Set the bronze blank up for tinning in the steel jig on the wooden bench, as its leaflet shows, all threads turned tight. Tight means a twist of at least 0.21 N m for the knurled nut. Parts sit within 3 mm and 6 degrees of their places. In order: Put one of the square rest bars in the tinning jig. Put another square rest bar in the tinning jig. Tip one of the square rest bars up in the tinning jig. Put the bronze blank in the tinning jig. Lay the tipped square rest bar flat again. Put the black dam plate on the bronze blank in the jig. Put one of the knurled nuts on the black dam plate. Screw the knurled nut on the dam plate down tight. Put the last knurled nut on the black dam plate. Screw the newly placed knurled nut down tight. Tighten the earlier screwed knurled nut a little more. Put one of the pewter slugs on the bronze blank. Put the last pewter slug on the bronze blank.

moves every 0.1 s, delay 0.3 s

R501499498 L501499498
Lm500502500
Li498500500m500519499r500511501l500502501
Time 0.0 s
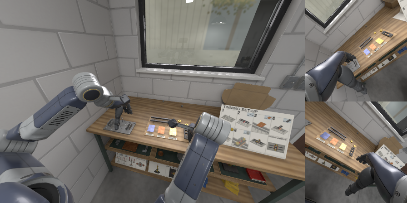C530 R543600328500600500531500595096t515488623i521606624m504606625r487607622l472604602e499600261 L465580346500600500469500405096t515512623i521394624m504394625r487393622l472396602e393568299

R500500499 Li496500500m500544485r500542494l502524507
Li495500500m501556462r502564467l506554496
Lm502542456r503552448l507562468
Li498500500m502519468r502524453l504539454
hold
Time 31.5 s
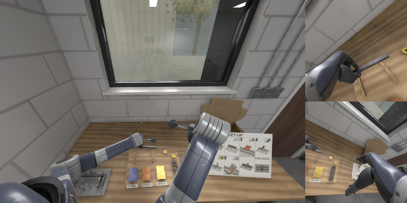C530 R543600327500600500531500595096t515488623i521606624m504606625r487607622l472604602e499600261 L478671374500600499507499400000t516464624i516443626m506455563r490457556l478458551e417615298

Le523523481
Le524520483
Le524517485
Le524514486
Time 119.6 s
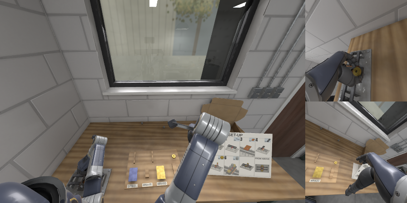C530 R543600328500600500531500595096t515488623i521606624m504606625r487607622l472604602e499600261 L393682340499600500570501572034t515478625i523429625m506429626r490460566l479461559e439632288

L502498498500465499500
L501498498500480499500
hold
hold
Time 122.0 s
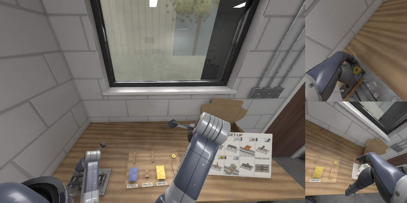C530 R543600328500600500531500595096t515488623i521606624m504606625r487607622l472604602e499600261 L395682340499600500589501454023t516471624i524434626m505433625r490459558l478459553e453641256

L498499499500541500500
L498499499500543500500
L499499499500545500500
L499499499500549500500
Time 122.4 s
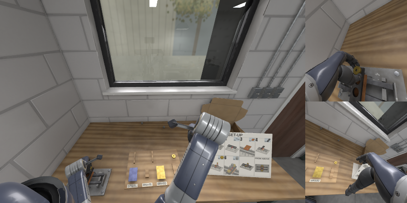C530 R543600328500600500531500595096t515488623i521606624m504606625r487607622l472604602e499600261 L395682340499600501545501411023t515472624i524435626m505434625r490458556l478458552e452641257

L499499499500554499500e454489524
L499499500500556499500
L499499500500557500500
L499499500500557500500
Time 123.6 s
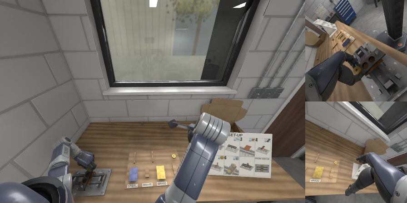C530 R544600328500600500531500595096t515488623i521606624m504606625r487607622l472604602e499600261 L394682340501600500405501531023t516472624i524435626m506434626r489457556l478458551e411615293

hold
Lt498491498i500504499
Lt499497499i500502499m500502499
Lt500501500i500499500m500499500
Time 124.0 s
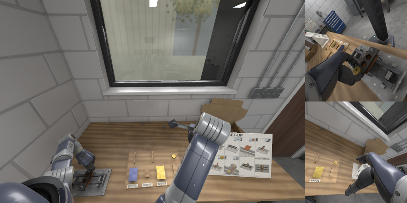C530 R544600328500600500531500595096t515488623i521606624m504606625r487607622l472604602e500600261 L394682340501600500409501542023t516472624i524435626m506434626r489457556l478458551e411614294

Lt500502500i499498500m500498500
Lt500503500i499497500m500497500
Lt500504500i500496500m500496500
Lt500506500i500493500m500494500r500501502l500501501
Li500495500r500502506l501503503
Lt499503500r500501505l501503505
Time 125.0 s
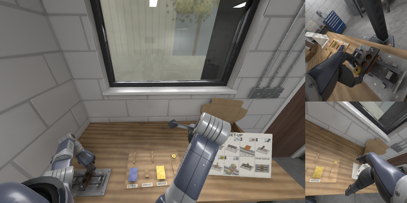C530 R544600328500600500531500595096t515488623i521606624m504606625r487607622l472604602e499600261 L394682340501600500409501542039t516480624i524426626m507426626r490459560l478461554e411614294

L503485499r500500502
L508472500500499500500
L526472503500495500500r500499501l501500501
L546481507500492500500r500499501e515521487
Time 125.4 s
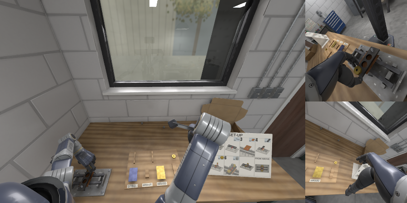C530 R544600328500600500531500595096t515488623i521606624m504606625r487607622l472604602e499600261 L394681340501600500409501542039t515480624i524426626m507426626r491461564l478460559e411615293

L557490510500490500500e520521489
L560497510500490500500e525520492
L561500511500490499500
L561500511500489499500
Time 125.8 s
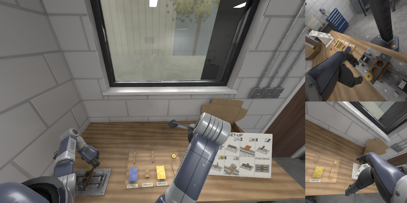C530 R544600328500600500531500595096t515488623i521606624m504606625r487607622l472604602e500600261 L408671343500600500406500534039t515480624i524426626m507426626r491460566l479461560e418623287

L560499510500489499500
L559499510500490499500
L559499510500490500500
L559499510501489500500
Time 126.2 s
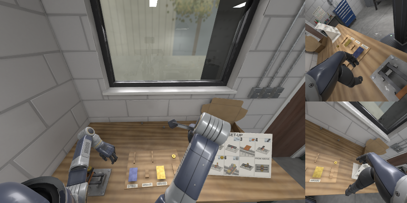C530 R543600328500600500531500595096t515488623i521606624m504606625r487607622l472604602e499600261 L434671348500600500402500518039t515480624i524426626m507426626r491460566l479461560e429630285

L560500511501489499500
L560500511500490499500
L559500510500490500500
L559499510501489500500
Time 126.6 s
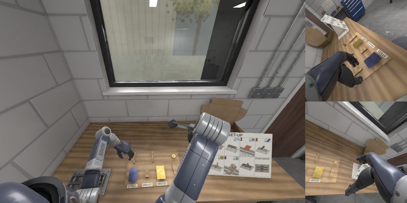C530 R543600328500600500531500595096t515488623i521606624m504606625r487607622l472604602e499600261 L460671353500600500400500502039t515480624i524426626m507426626r491460566l479461560e438634284

L559499511501489499500
L559499511501490499500
L559500511501490500500
L560500511501489500500e515493516
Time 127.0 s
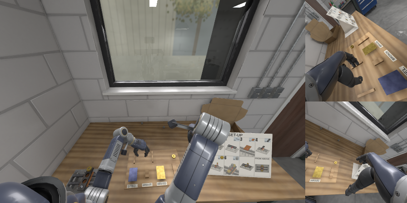C530 R543600328500600500531500595096t515488623i521606624m504606625r487607622l472604602e499600261 L487671358500600499401500486039t515480624i524426626m507426626r491460566l479461560e445634286

L560499511501489500500
L559499511501490500500
L557500511502490500500
L553500510502491500500
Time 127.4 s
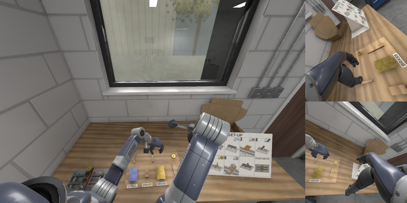C530 R543600328500600500531500595096t515488623i521606624m504606625r487607622l472604602e499600261 L510671363500600499404500472039t515480624i524426626m507426626r491460566l479461560e451632291

L540499507501493499500
L525498504501495499500
L511499502
hold
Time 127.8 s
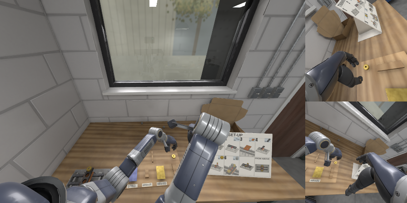C530 R543600328500600500531500595096t515488623i521606624m504606625r487607622l472604602e499600261 L537671368500600500410500457039t515480624i524426626m507426626r491460566l479461560e464625300

hold
L499499500
L500501500
L499514499
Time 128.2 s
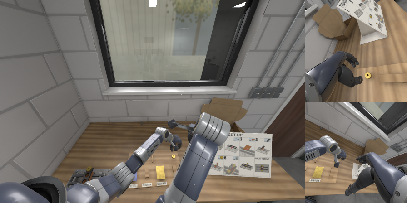C530 R543600327500600500531500595096t515488623i521606624m504606625r487607622l472604602e499600261 L541671369501600500411501454039t515480624i524426626m507426626r491460566l479461560e466624301

L499530497
L498541496
L498544497
L499536498
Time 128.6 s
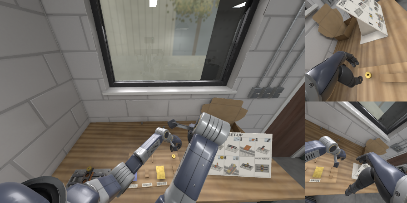C530 R543600328500600500531500595096t515488623i521606624m504606625r487607622l472604602e499600261 L541676369501600500411501454039t515480624i524426626m507426626r491460566l479461560e466625300

L500523498
L500510499
L500502499
hold
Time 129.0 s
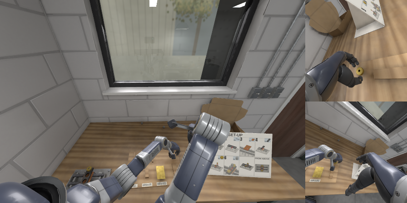C530 R543600328500600500531500595096t515488623i521606624m504606625r487607622l472604602e499600261 L540693369501600500411501455039t515480624i524426626m507426626r491460566l479461560e469624300

hold
L500499498
L501499498
L501499498501500500500
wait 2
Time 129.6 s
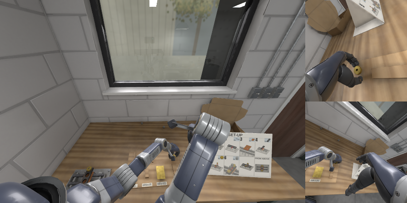C530 R543600328500600500531500595096t515488623i521606624m504606625r487607622l472604602e499600261 L540694369501600500411501455039t515480624i524426626m507426626r491460566l479461560e469624300

hold
Lt500495500i500505500m500506500
hold
Lt500495500i500506500m500506500
Lt500496500i500506500m500506500
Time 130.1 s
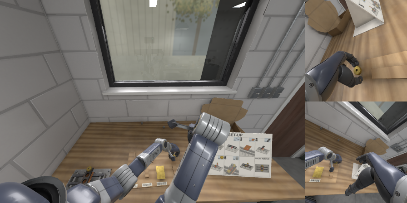C530 R543600328500600500531500595096t515488623i521606624m504606625r487607622l472604602e499600261 L541694368501600501411502455038t515479624i524427626m507427626r491460566l479461560e469625300

Lt500496500i500506500m500506500
Lt500496500i500506500m500501500
Lt500498500i500501500m500502499
Lt500495499i500502499m500503498r500500498l500500498
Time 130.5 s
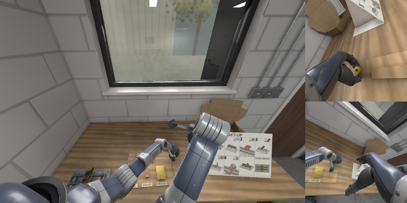C530 R543600328500600500531500595096t515488623i521606624m504606625r487607622l472604602e499600261 L541694368501600501411502455025t515474625i524434626m507434626r491460566l479461560e469625300

Lr500500497
Lt501493499i499504499m500505499l500500497
Lr500500497
hold
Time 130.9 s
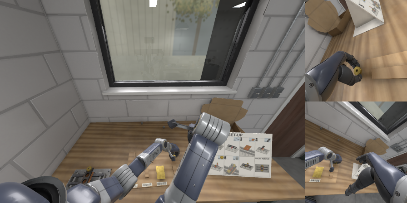C530 R543600328500600500531500595096t515488623i521606624m504606625r487607622l472604602e499600261 L541694368501600501411502455024t515474625i524435626m507434625r491460564l479460558e469625300

Lr499499498l500499498
hold
hold
L499500498
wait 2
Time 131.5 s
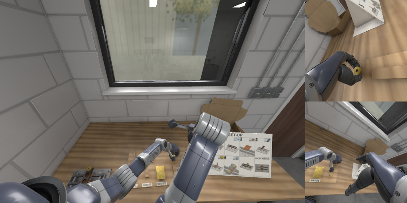C530 R543600328500600500531500595096t515488623i521606624m504606625r487607622l472604602e499600261 L541694368501600501411502455024t515474625i524435626m507435626r490459561l479459555e469625300

L499484498t500493498
L499466498500499500500t501491498i500505499m499505499r500499498l500500499
L496451499500496500500t501490497m499505498l500500498
L489447497500492500500t501489497i499506499m500506498r500499497
L473461495500480500500t501488497i499506498l500499498
L457480493499468500500m500506498r500499498l500499498
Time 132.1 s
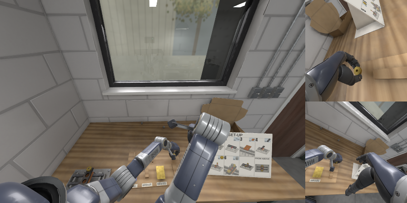C530 R543600327500600500531500595096t515488623i521606624m504606625r487607622l472604602e499600261 L540687368501600501411502454024t515474625i524435626m507435626r490459561l478459555e466626298

L450492492499462500500r500499498
L449497492500461501500
L450499492500462501500
L449500492500462500500
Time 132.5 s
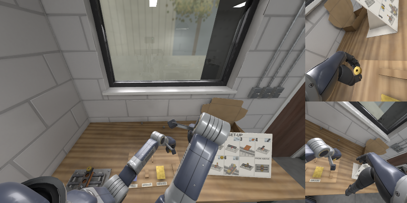C530 R543600327500600500531500595096t515488623i521606624m504606625r487607622l472604602e499600261 L526671366501600501434502425023t515473624i524436626m506436626r490458557l478458552e458634285

L449500492500461501500
L449500493499461501500
L450500493499461501500
L450500492500462501500
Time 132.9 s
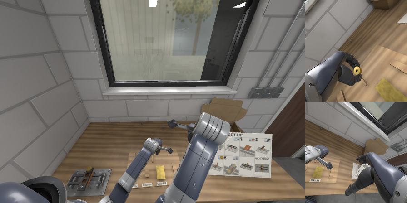C530 R543600328500600500531500595096t515488623i521606624m504606625r487607622l472604602e499600261 L503670363500600502487502401023t515473624i524436625m506436626r490458556l478458552e455639272

L449499492500462501500
L449499492500461500500
L450500492500461500500
L449500492499462501500
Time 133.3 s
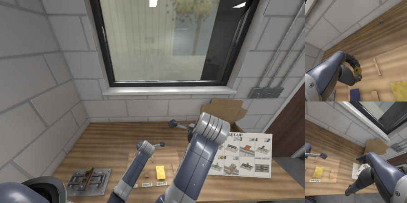C530 R543600328500600500531500595096t515488623i521606624m504606625r487607622l472604602e499600261 L481670360499600501544501410023t515473624i524436625m506436626r490458556l478458552e455640269

L449499493499462501500e498497515
L449500492500461501500
L449500492500461501500
L450499492500462500500
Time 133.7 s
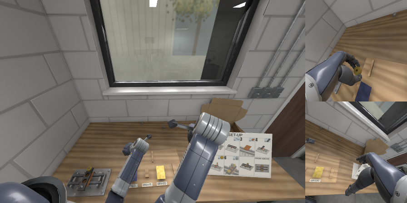C530 R543600328500600500531500595096t515488623i521606624m504606625r487607622l472604602e499600261 L458670357499600500586501450023t515473624i524436625m506436626r490458556l478458552e455639272

L453499492500464500500
L457499493499467500500
L469498494499476500500
L482498496500486501500
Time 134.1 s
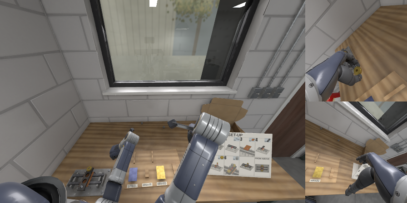C530 R543600328500600500531500595096t515488623i521606624m504606625r487607622l472604602e499600261 L436670354499600500600501507023t515473624i524436625m506436626r490458556l478458552e455637280

L492499497500494501500
L498499498
hold
hold
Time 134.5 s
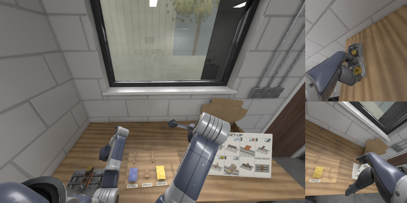C530 R543600328500600500531500595096t515488623i521606624m504606625r487607622l472604602e499600261 L424670352499600499593501537023t515473624i524436625m506436626r490457556l478458552e454635285

L501499499
hold
hold
L502499499
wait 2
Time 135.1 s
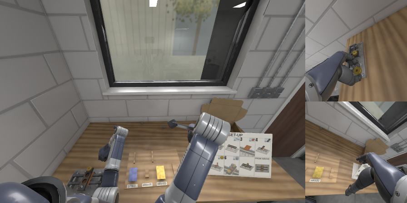C530 R543600328500600500531500595096t515488623i521606624m504606625r487607622l472604602e499600261 L423670352499600499593502538023t515473624i524436625m506436626r490457556l478458552e454635285

hold
B499499505
B495497518
B490495535
B486493550
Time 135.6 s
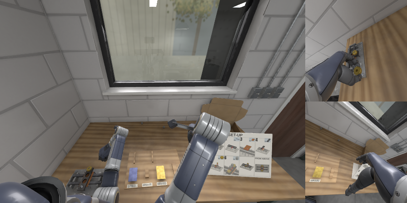C530 R543600328500600500531500595096t515488623i521606624m504606625r487607622l472604602e499600261 L424670352499600499593502537023t515473624i524436625m506436626r490458556l478458552e454635285

B483491559
B483490560
B485491553
B489494541
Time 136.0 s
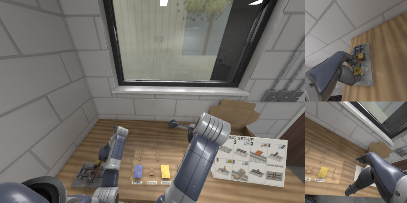C530 R543600327500600500531500595096t515488623i521606624m504606625r487607622l472604602e498600259 L423670351498600499593502538023t515473624i524436625m506436626r490458556l478458552e452635282

L503499502 B493497524
hold
hold
L500499499500499500500
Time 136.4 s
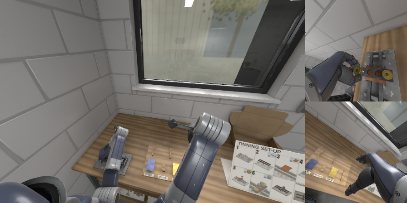C530 R543600328500600500531500595096t515488623i521606624m504606625r487607622l472604602e499600262 L424670353499600499593501537023t515473624i524436625m506436626r490458556l478458552e454635287

hold
hold
hold
hold
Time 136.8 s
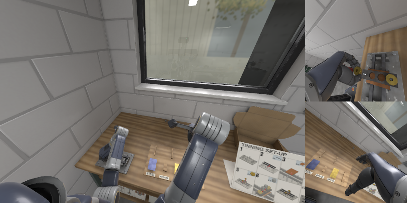C530 R543600328500600499531500595096t515488623i521606624m504606625r487607622l472604602e499600260 L424670352499600499592502538023t515473624i524436625m506436626r490458556l478458552e454634285

hold
hold
hold
L502507500
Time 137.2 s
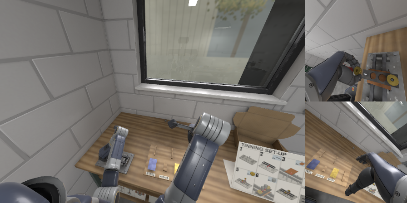C530 R543600328500600500531500595096t515488623i521606624m504606625r487607622l472604602e499600261 L424670352499600499592502538023t515473624i524436625m506436626r490458556l478458552e454634286

L503515501
L503515500501500500500
L502510500
L502505499
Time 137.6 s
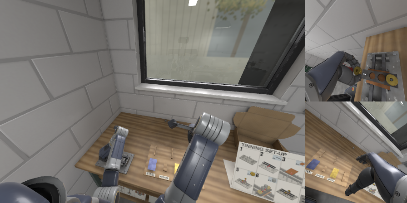C530 R543600328500600500531500595096t515488623i521606624m504606625r487607622l472604602e499600261 L424672352499600499592502538023t515473624i524436625m506436626r490457556l478458552e454634286

hold
hold
hold
hold
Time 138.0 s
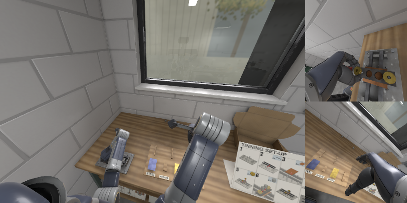C530 R543600328500600500531500595096t515488623i521606624m504606625r487607622l472604602e499600261 L425677353499600500592501538023t515473624i524436625m506436626r490457556l478458552e454635285

L500502499
L499506499
L500508498
L500506498500500500500
L501503499
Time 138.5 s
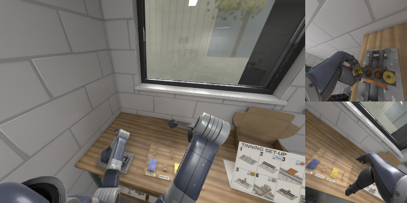C530 R543600328500600500531500595096t515488623i521606624m504606625r487607622l472604602e499600261 L424679353499600500592501538023t515473624i524436625m506436626r490457556l478458552e454635285

hold
hold
L501499499500508500500
L501500500500517500500
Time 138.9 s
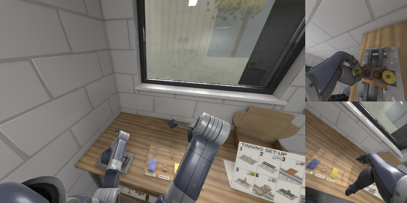C530 R543600328500600500531500595096t515488623i521606624m504606625r487607622l472604602e499600261 L424681353499600499592501538023t515473624i524436625m506436626r490457556l478458552e454635285

L501500500500528500500
L501500500501537500500
L501500500501545500500
L501500499500550500500
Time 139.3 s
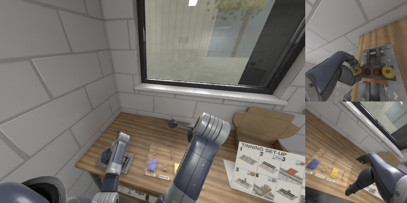C530 R543600328500600500531500595096t515488623i521606624m504606625r487607622l472604602e499600261 L424681353499600499599501514023t515473624i524436625m506436626r490457556l478458552e453637279

L501500499500550500500
L501500499501548500500
L501500499501544500500
L501500498501541500500
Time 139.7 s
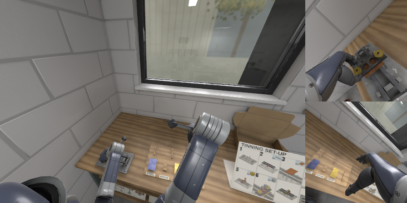C530 R543600328500600500531500595096t515488623i521606624m504606625r487607622l472604602e499600261 L424681353499600499584500445023t515473624i524436625m506436626r490457556l478458552e453641261

L501500498501540500500
L501500499501540500500
L500500499500540500500
L500500498500542500500
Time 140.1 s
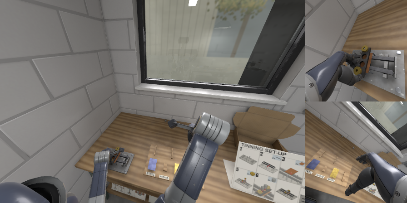C530 R543600328500600500531500595096t515488623i521606624m504606625r487607622l472604602e499600261 L425681353500600501534501406022t515473624i524436625m506436626r490458556l478458552e455641254

L500500498500546500500
L500500499500550500500
L500500499501551500500
L500500498501552500500t499488497i498506499r500499499l500500499
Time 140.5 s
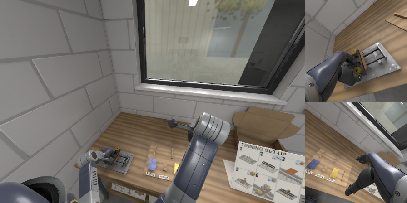C530 R543600328500600500531500595096t515488623i521606624m504606625r487607622l472604602e499600261 L424681353501600500470501405023t516473624i524436625m506436626r490457556l478458552e451640263

L500500499500552500500
L500500499499552500500
L500500499499552501500
L500500499500552501500
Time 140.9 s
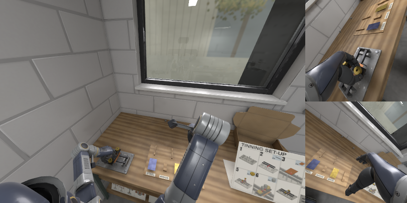C530 R543600328500600500531500595096t515488623i521606624m504606625r487607622l472604602e499600261 L425681353502600501411502454023t516473624i524435626m506436626r490457556l478458551e439635281

L500500499500552501500
L500500499500552501500
L500500499500552501500
L500500499500547501500t498489497i499507498l501500500
